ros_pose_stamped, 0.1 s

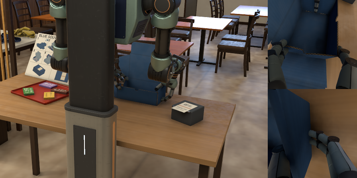R 480 -127 18, 5 29 -95, 4 -96 -29, 5, tips 0 -23 143, 12 -2 143, -12 -2 143. L 452 112 80, 13 -69 -71, -98 -17 -1, 122, tips 0 69 145, 12 -71 146, -12 -71 146. Base. Camera -1281 -653 715, 88 35 -33, 38 -92 3
right_pose: {position: {x: 0.4799, y: -0.1271, z: 0.0179}, orientation: {x: -0.988, y: -0.016, z: -0.030, w: 0.148}}
right_gripper: {position: 0.0045}
right_thumb: {thumb_x: 0.0000, thumb_y: -0.0234, thumb_z: 0.1432}
right_index: {index_x: 0.0115, index_y: -0.0017, index_z: 0.1432}
right_middle: {middle_x: -0.0115, middle_y: -0.0019, middle_z: 0.1430}
left_pose: {position: {x: 0.4522, y: 0.1121, z: 0.0799}, orientation: {x: 0.707, y: -0.597, z: 0.294, w: 0.240}}
left_gripper: {position: 0.1223}
left_thumb: {thumb_x: 0.0000, thumb_y: 0.0687, thumb_z: 0.1454}
left_index: {index_x: 0.0115, index_y: -0.0705, index_z: 0.1456}
left_middle: {middle_x: -0.0115, middle_y: -0.0708, middle_z: 0.1455}
base: {forward: 0.0000, left: 0.0000, turn_left: 0.000}

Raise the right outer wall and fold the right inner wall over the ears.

right_pose: {position: {x: 0.4796, y: -0.1251, z: 0.0174}, orientation: {x: -0.988, y: -0.016, z: -0.031, w: 0.151}}
right_gripper: {position: 0.0000}
right_thumb: {thumb_x: 0.0000, thumb_y: -0.0014, thumb_z: 0.1342}
right_index: {index_x: 0.0115, index_y: -0.0187, index_z: 0.1352}
right_middle: {middle_x: -0.0115, middle_y: -0.0179, middle_z: 0.1350}
left_pose: {position: {x: 0.4512, y: 0.1126, z: 0.0979}, orientation: {x: 0.705, y: -0.597, z: 0.292, w: 0.248}}
left_gripper: {position: 0.1173}
left_thumb: {thumb_x: 0.0000, thumb_y: 0.0677, thumb_z: 0.1454}
left_index: {index_x: 0.0115, index_y: -0.0659, index_z: 0.1472}
left_middle: {middle_x: -0.0115, middle_y: -0.0671, middle_z: 0.1469}
base: {forward: -0.0001, left: 0.0000, turn_left: 0.000}
